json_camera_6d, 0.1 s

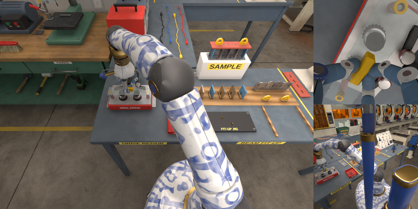R -136 -79 732, 0 62 79, -1 -79 62, 7, tips 0 -16 145, 5 8 143, -6 8 142. Base. Camera 1522, 0 -59 -81
{"arm": {"position": [-0.136, -0.079, 0.732], "rotation": [-1.000, 0.009, -0.001, -0.008, -0.786, 0.618], "gripper": 0.007, "thumb": [0.000, -0.016, 0.145], "index": [0.005, 0.008, 0.143], "middle": [-0.006, 0.008, 0.142]}, "base": [0.000, 0.000, 0.000]}

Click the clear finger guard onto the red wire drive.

{"arm": {"position": [-0.136, -0.074, 0.738], "rotation": [-1.000, 0.009, -0.001, -0.008, -0.787, 0.617], "gripper": 0.011, "thumb": [0.000, 0.007, 0.132], "index": [-0.015, -0.008, 0.124], "middle": [0.014, -0.008, 0.125]}, "base": [0.000, 0.000, 0.000]}
